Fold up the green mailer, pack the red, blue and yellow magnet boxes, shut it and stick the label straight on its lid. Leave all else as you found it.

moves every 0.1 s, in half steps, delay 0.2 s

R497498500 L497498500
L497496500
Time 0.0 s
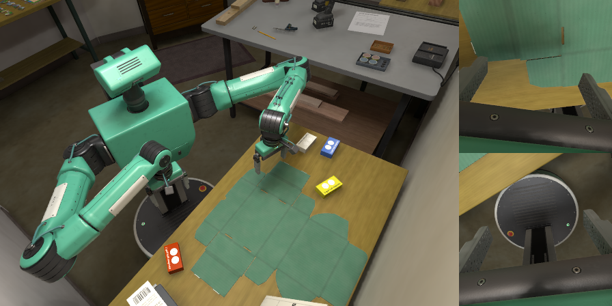C549 R433715391499600500418499443110e372673323 L523716421500600500417500444110e555675507

R497492500e499496499 L497490500e500494497
R497486500e499488499 L497484500e500486497
R499480501e499482499 L496478502e500478497
R497474503e500476500 L496474502e500474497
R496466502e499472499 L497468500e501470496
R497460500e499466499 L499460501e501464496
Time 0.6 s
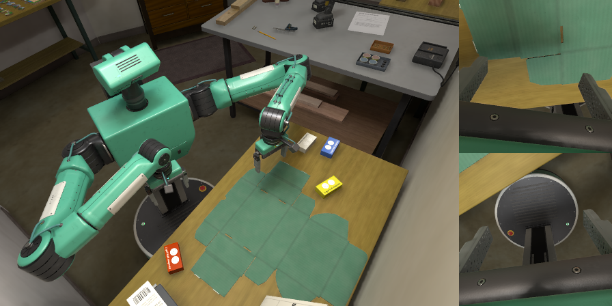C549 R433712391499600500418499443110e372670323 L523713421500600500417500444110e555672507

R497456500e499462499 L499454501e500458497
R497452500e500458500 L497450500e500458497
R497452500e500458500 L497450500e500458494
R497454500e500460500 L497454500e501458496
R496456502e499460499 L497456500e500456497
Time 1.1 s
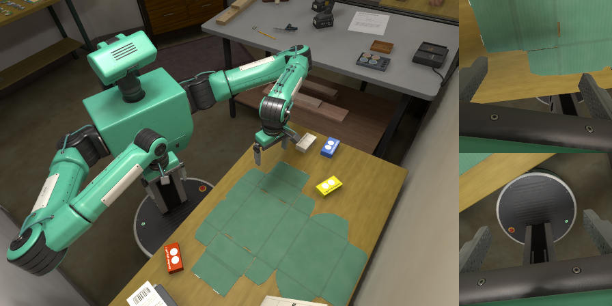C549 R433701391499600500418499443110e372660323 L523702421500600500417500444110e555661507

R496456502e499460499 L496456502e500458497
R497456500e499460499 L496456502e500458497
R499458501e500460500 L497456500e500458497
R497462500e500464500 L497460500e500462497
R497464500e499466499 L497462500e501464496
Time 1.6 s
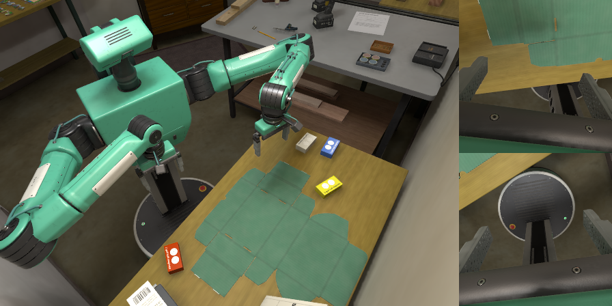C549 R433689391499600500418499443110e372648323 L523690421500600500417500444110e555649507

R496460502e499464499 L497460500e500462497
R496462502e499466499 L496462502e500464497
R496462502e499468499 L496462502e500464497
R497466500e499470499 L499464501e500466497
R497466500e500468500 L497464500e501466496
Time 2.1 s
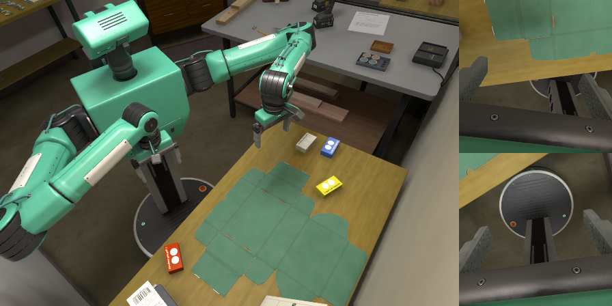C549 R433679391499600500418499443110e372637323 L523680421500600500417500444110e555639507

R497462500e500466500 L497462500e501464496
R497460500e500464500 L496460502e501462496
R496460502e499464499 L496460502e500460497
R496460502e500464500 L497458500e500460497
R497460500e500464500 L497458500e501462496
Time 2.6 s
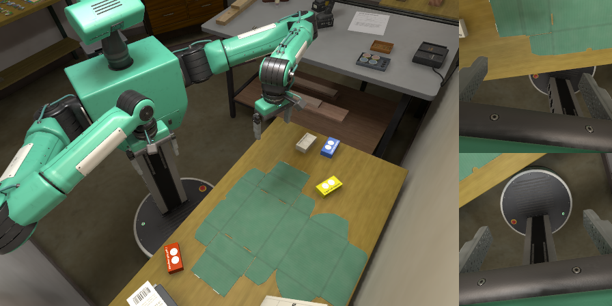C549 R433668391499600500418499443110e372627323 L523669421500600500417500444110e555629507

R499460501e499462499 L496460502e501460496
R496458502e500462500 L496458502e500458497
R496458502e499464499 L497456500e500460497
R497460500e499464499 L497458500e501462496
R497458500e499462499 L496458502e501460496
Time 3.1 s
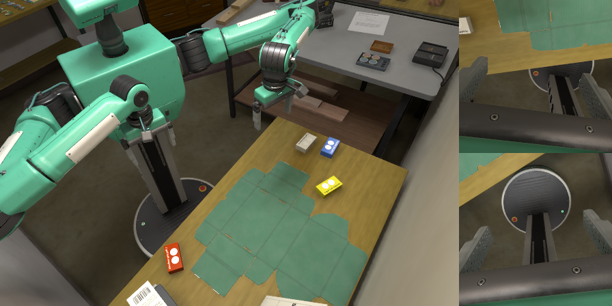C549 R433657391499600500418499443110e372616323 L523658421500600500417500444110e555617507

R497460500e499462499 L496458502e500458497
R496460502e499462499 L497458500e500460497
R496460502e499464499 L497460500e501462496
R496458502e499462499 L496460502e501460496
R497456500e499460499 L496456502e500456497
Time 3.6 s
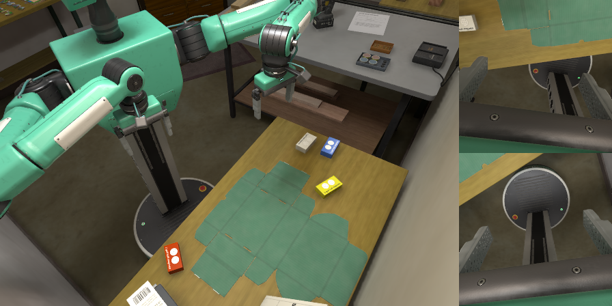C549 R433646391499600500418499443110e372605323 L523647421500600500417500444110e555606507

R497456500e499460499 L497454500e500456497
R496458502e499462499 L497456500e501458496
R496456502e499460499 L496454502e501458496
R497454500e499458499 L496452502e501456496
R496456502e499460499 L496456502e501456496
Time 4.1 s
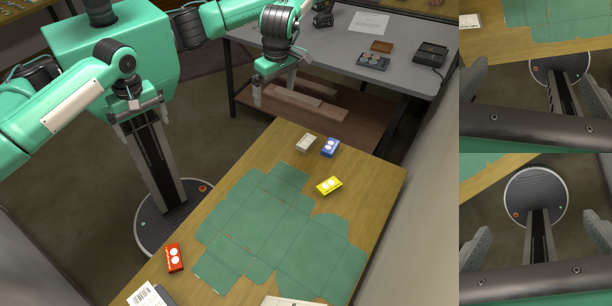C549 R433634391499600500418499443110e372593323 L523635421500600500417500444110e555595507

R496456502e499460499 L497456500e501456496
R497456500e499460499 L497456500e501456496
R497460500e499462499 L496458502e500456497
R496466502e499466499 L496466502e500460497
R496472502e499472499 L496472502e501468496
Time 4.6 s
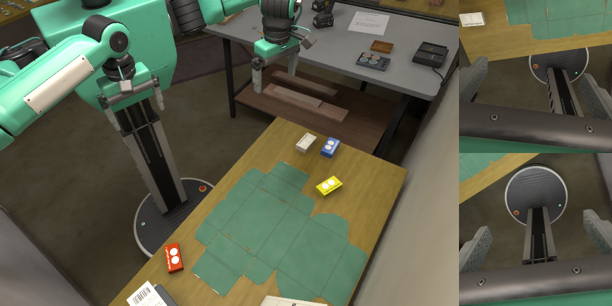C549 R433622391499600500418499443110e372581323 L523623421500600500417500444110e555583507

R496480502e499482499 L496478502e501478496
R497486500e499490499 L497484500e500486497
R497490500 L497490500
hold
R496498502
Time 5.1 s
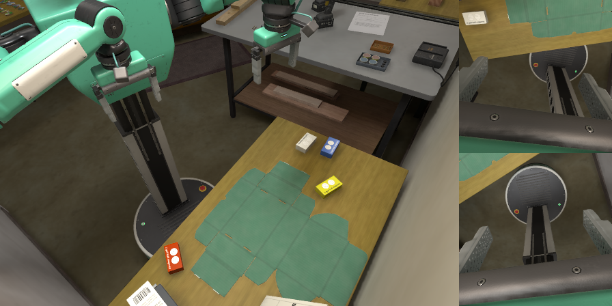C549 R433616391499600500418499443110e372574323 L523617421500600500417500444110e555575507

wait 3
L496498499
L494502492
L494512480501498499500
L493524466501496499500
L490536455504496498500
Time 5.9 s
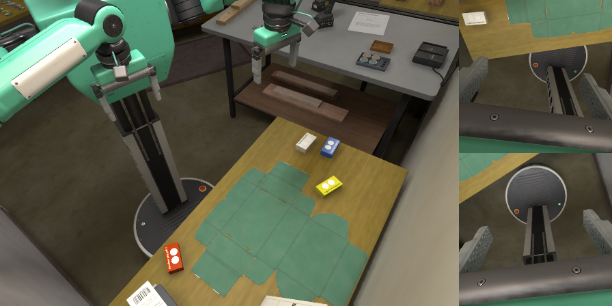C549 R433615391499600500418499443110e372573323 L523617420500600500417500444110e555575506

L487548444504496498500
L480560434503496497500
L473572427503496497500
L466584423503496497500
L457596420501496496500
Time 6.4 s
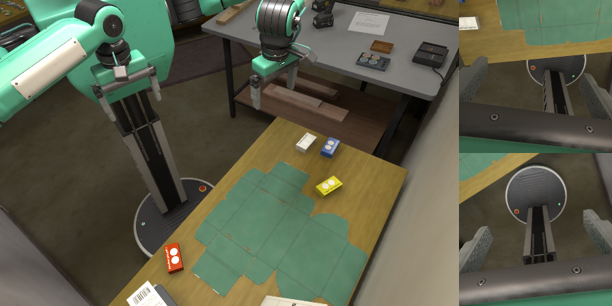C549 R433615391499600500418499443110e372573323 L521629407502600504419504441110e556575490

L444608422501496496500
L433616425e474548382
L425622431499500499500e465554383
L414622440e458564388
L405620449497502500500e451570398
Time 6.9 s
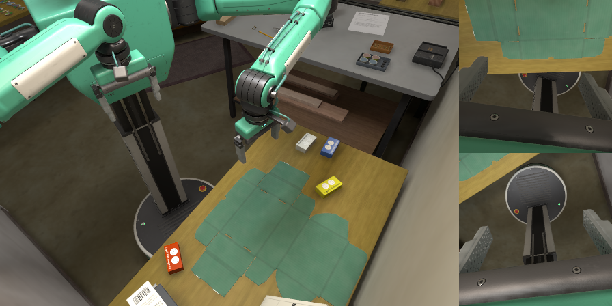C549 R433615391499600500418499443110e372573323 L508657385504600507422508438110e553585459

L397616457496504502500e444570405
L394610466494506503500e440570415
L396600476494506503500e440568429
L401586483494504503500e442564442
L411572489493504504500e447556455
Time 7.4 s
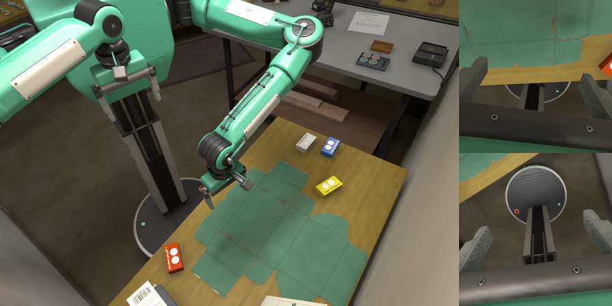C549 R433615391499600500418499443110e372573323 L485687371504600505420507440110e539603432

L422558495494504506500e454546464
L435542499e463534473
L453528500497502503500e473526482
L473516502e486514492
hold
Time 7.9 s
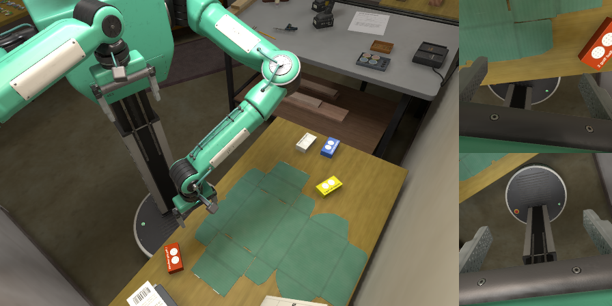C549 R433615391499600500418500443110e372573323 L461709367501600501418502443110e525616419

hold
L500498503
hold
hold
hold
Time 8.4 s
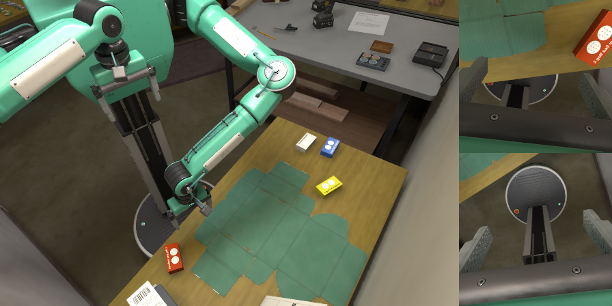C549 R433615391499600500418500443110e372573323 L456712367500600500417500444110e523618418

hold
L500496506
hold
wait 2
B502503503
B507511515
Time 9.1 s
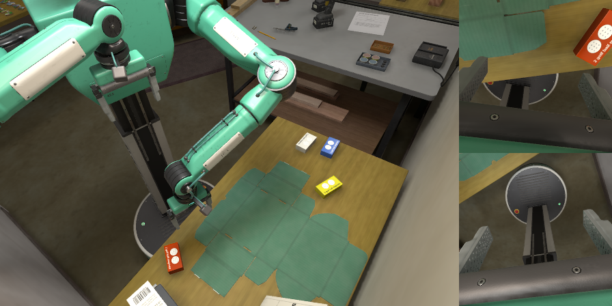C549 R433615391499600500418500443110e372573323 L456712367500600500417500444110e523618418

B515524532
B522536547
B527544557
B528547561
B527546559
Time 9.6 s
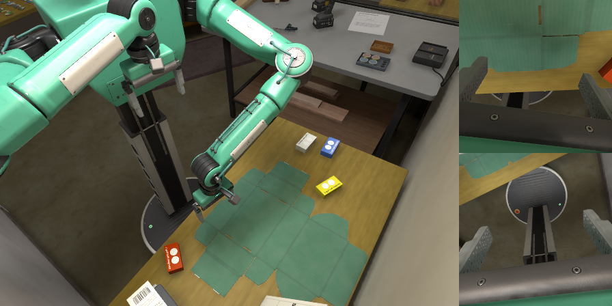C549 R449615394500600501423500436110e397573322 L474711373501600501423501437110e539618431

B524541552
B519531540
B511517525
hold
hold
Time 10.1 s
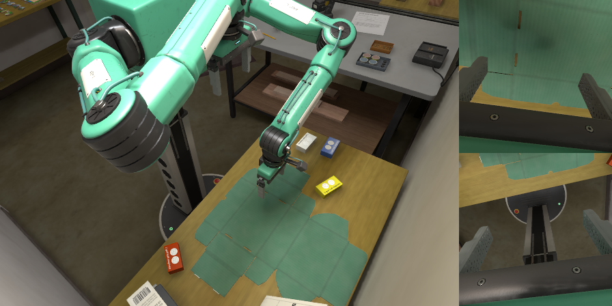C549 R494615413499600500438499421110e453573328 L523712397499600500438500422110e570618463

hold
hold
hold
hold
hold
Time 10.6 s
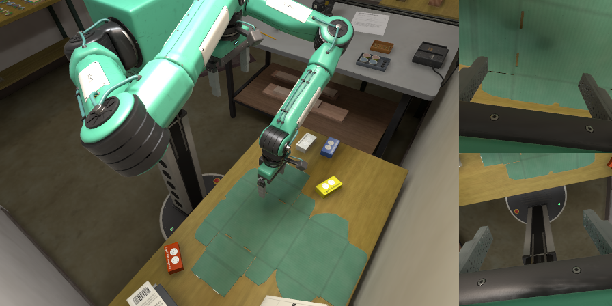C549 R493615411499600500439500421110e457573329 L522712396500600501438501421110e571618465

hold
hold
E494504
E474518
E445537
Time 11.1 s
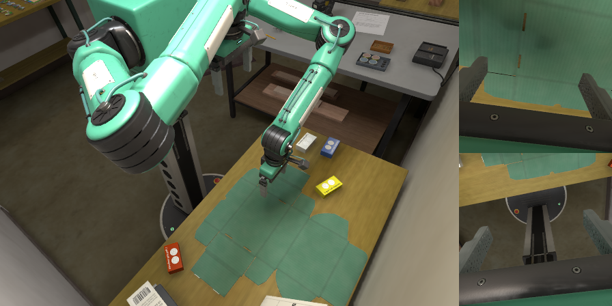C549 R494615412499600500439500421110e457573329 L523712397500600500438500421110e572618466

E420554
E413559
E428548
hold
hold
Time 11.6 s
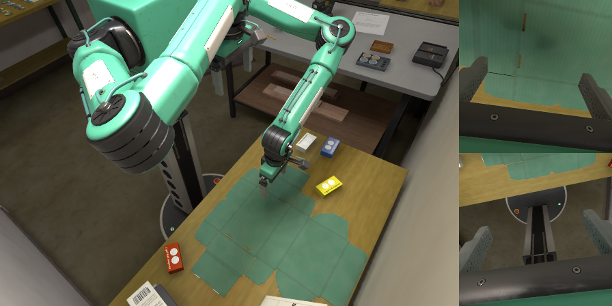C549 R494615412499600500439500421110e457573329 L523712397500600500438500421110e572618465

hold
hold
hold
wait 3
R498500506502500501500
R497502510504502501500
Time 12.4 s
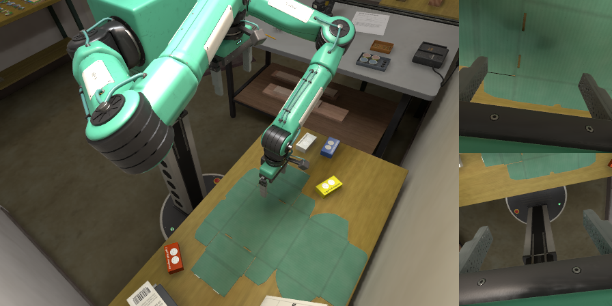C549 R494615412499600500439500421110e457573329 L523712397500600500438500421110e572618465

R495506516509504501500e495506496
R495508524514506505500e494504495
R492510531518506506500e494508495
R490510537521508505500e494512495
R491510543524512508500e493514493
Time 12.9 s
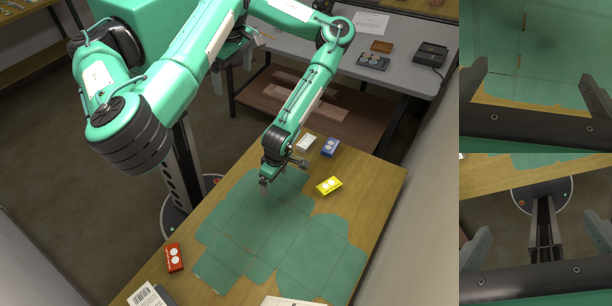C549 R493617416496600509436504423110e457574329 L523712397500600500438500421110e572618465

R492510549529514511500e491514491 L500498503
R491506553533518512500e487514491
R493502557535520513500e489514492
R494498560538524515500e487518491
R499492563541528518500e487520491
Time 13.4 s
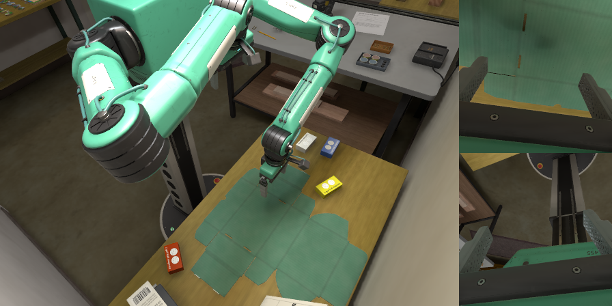C549 R491620428490593536425517436110e455576327 L523712397500600500438500421110e572618466

R502488561545532520500e484522491
R511482560546536521500e481524486
R520474554548540522500e481524489
R527470547548542525500e481524489
R539470538549546528500e481526489
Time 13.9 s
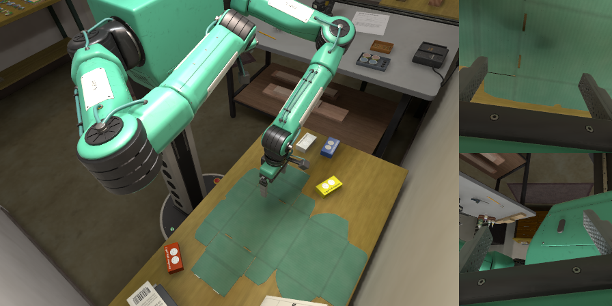C549 R493616444492568573407520470110e452580325 L523712397500600500438500421110e572618466

R550470526549550531500e481524491
R561470512550554534500e478524489
R572476496549558535500e480532490 L499498502
R580486479546560536500e480530490
R583498461546564536500e479524492
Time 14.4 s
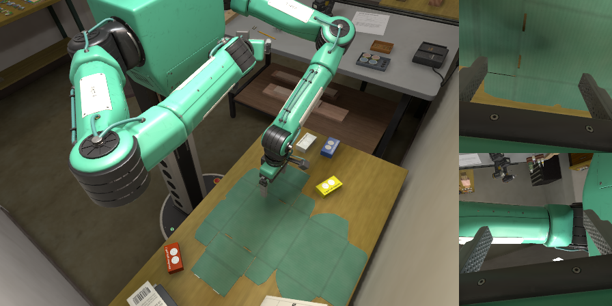C549 R506608451518530594403492521110e447585322 L523712397500600500438500421110e572618466

R584510442545566537500
R580526424542568538500
R573542410537570537500
R564556395536572536500e479524495
R548570386533572536500e479522495
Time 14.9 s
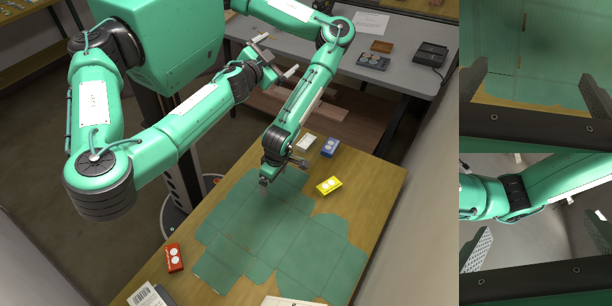C549 R529612435567509574442444559110e441592320 L523712397500600500438500421110e572618466

R528582380529572536500e478518494
R509592375522572534500e481518496
R489600373520572534500e479518495
R469618383525566543500e475526497
R451640410537558551500
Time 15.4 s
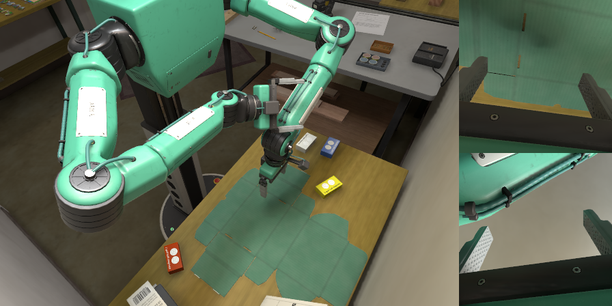C549 R538635402595524520509418557110e435597318 L523712397500600501438500421110e572618465

R437652434543556556500
R424646452542552555500e476548502
R414636465538548553500e470546503
R408622477535546550500e472542504
R401608490531544550500e475538504
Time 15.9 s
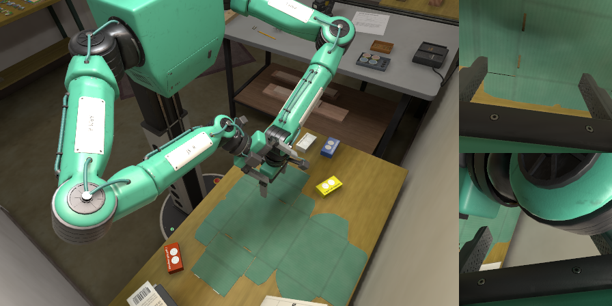C549 R522674380573568489569428506110e427608318 L523712397500600500438500421110e572618466

R401592497526540546500e478534506
R406578503524536542500e476528505
R410564509519532539500e479524505
R417552512516528536500e482522504
R425542515515524531500
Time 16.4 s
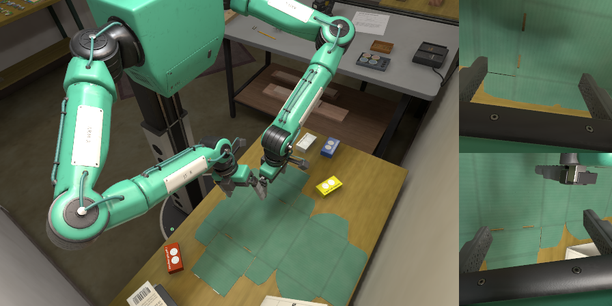C549 R495701378531594491586468460110e418619319 L523712397500600500438500421110e572618465

R437532516513520527500
R448524514509516521500
R459518512507514517500
R471510509505510514500
R484504505
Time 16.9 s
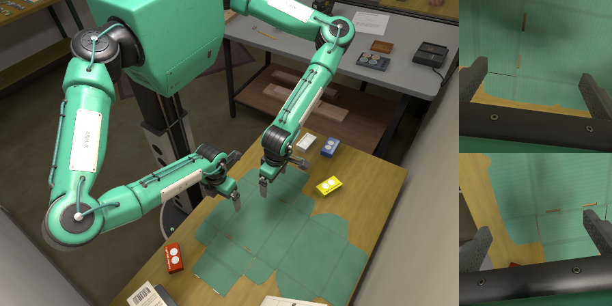C549 R478710381507600498581494442110e413623320 L523712397500600501438500421110e572618466

R492500504500502503500
hold
hold
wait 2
R501498506
hold
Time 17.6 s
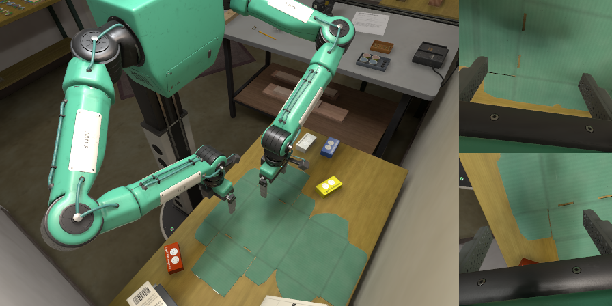C549 R474712382500600500578500438110e412624321 L523712397500600501438500421110e572618466

R501498506
R499498504
hold
hold
R505510511 L502512501
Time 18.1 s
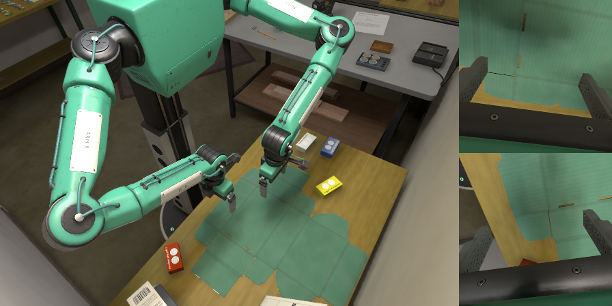C549 R474712382500600500578500438110e413624321 L523712397500600501438500421110e572618465

R512524521498498499500 L506528502
R520544530497498498500 L512548501
R524562532497498498500 L516564499
R516574526 L515572496e481540496
R506576512 L515570496498498499500e480538493
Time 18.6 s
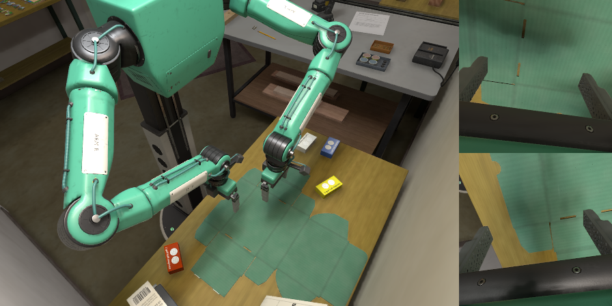C549 R477719387501600499579499439110e418629323 L525720396500600501438500421110e570622466

R501562506 L510554497e484530495
R499540502 L504534501
R498516503 L503512502
hold
R500498503 L500498503
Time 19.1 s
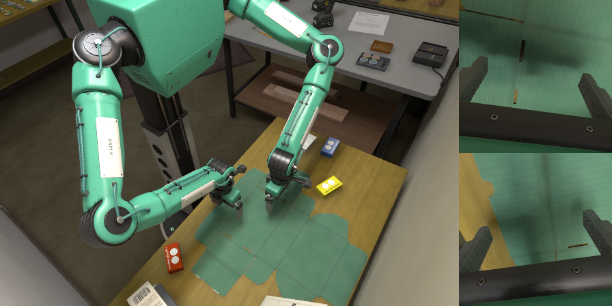C549 R479736389501600499579499439110e423639328 L528735395500600501439501421110e566631464

hold
hold
hold
R495510506 L500514500
R490524510 L502530501
R491532509 L502536501
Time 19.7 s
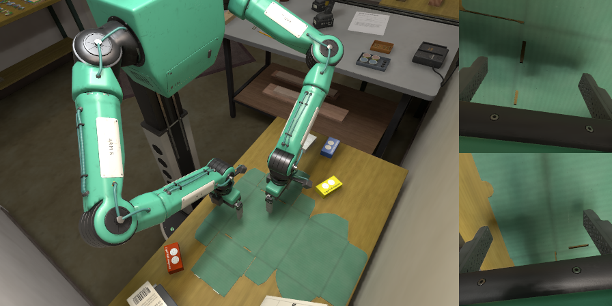C549 R479736389501600499579498439110e423640328 L528736395500600500439500421110e566631465

R495532504498500499500 L499536502
R498524503 L499528502
R499514504 L500516503
R500506503 L500512503
hold
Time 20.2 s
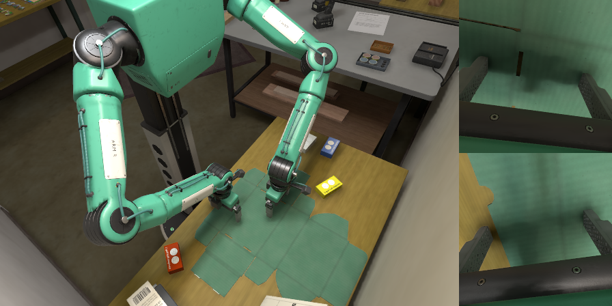C549 R477744390502600498579498439110e422644330 L529744395500600500439501421110e562637464

L500512503499500502500
hold
R502504501498500499495
R500506503 L500514503
R499510502 L500516503
R498510503500500500495
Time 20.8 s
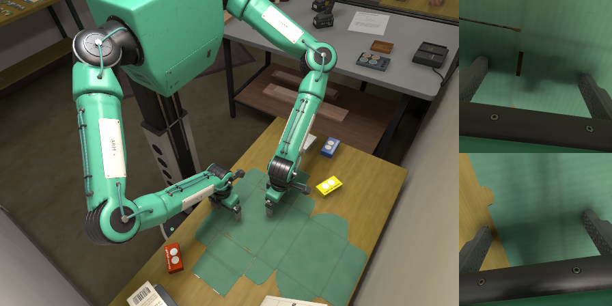C549 R477744390501600499580498439110e423644330 L529744395500600500439501421110e562637464

hold
R498510503498500499495
hold
R499510502500500500495
hold
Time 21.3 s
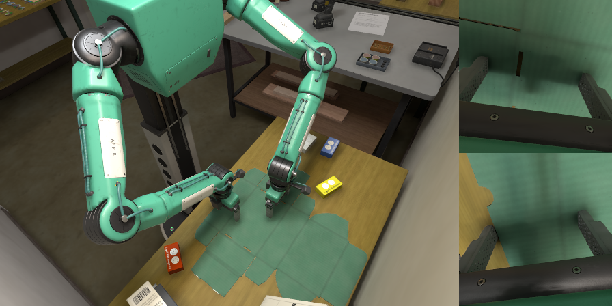C549 R477744390502600499580498439097e423644331 L529744395500600500439500421110e562637464

R498510503500500500495
hold
R499510502500500500495
hold
hold
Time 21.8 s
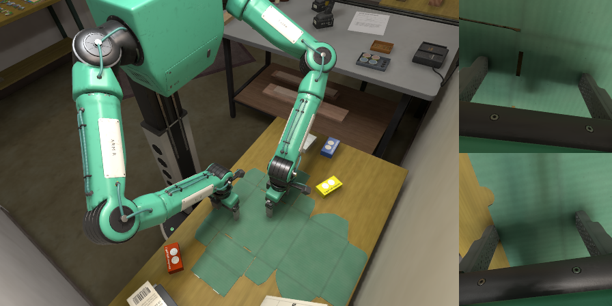C549 R477744390502600499580498439092e423644331 L528744395500600500439501421110e562637464

R500510500500502500495
hold
hold
hold
R500510500500500500505
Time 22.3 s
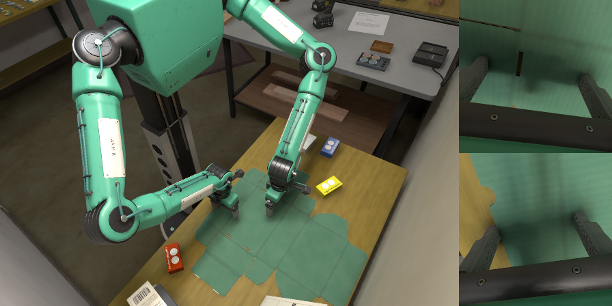C549 R477744391502600499579498439090e422644331 L528744395500600500439501421110e562637464

hold
hold
R503510500500500500505
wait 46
R502510501504500508500
R500508500513500517500
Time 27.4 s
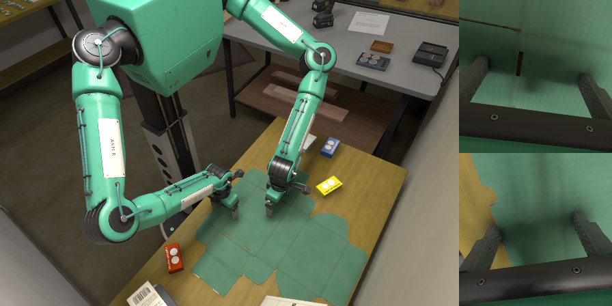C549 R477744391502600499579498439088e422644331 L529744395500600500439501421110e562637464

R500506500518500526500
R500504500522500528500e534486498
R501502498525500533500
R501500498527500537505
R504500498528500540500
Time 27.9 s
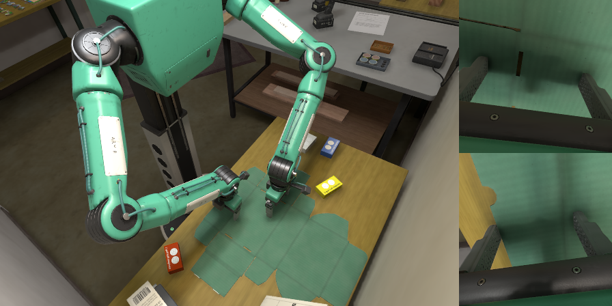C549 R477742391489599509579514440087e426641329 L529744395501600500439501421110e562637464

R504502498529502538500
R503508500518502526505
hold
R498518503504502505505
hold
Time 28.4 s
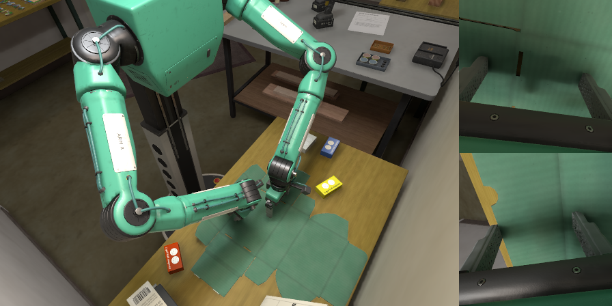C549 R478738390463588529570547447085e434640331 L529744395500600500439501421110e562637464

hold
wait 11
R497510500484500481521
R497502500466500458500
R496506502464502454500
R490510510469500458500
